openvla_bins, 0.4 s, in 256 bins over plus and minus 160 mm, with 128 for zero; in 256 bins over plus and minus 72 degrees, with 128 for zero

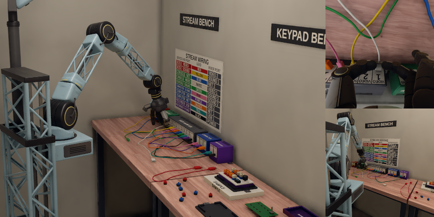R 7 96 3014, 24 90 35, -41 -24 88, 11, tips 0 -20 159, 30 95 176, 0 14 161, -30 95 176. Base. Camera 818, 1 -97 -23

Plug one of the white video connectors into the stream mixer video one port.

131 128 129 128 128 128 0 128 128 128 128 128 128 128 128 128 128 128 128 128 128 128
